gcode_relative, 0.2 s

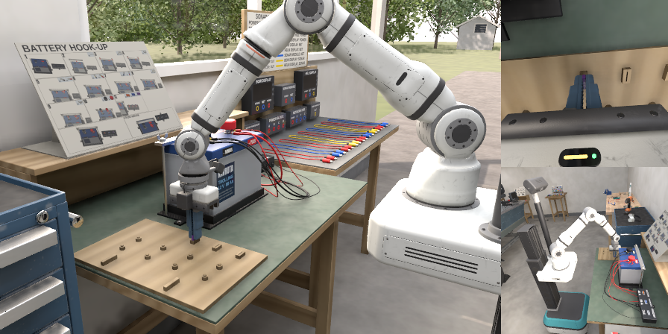R 550 282 33, 1 0 -100, -100 0 -1, 4. Base. Camera -48 1008 487, 50 -82 -30, -85 -52 1

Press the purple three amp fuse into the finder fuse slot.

G91 G1 X0.9 Y-2.1 Z23.8 A0.0 B0.0 C0.0 S0.0
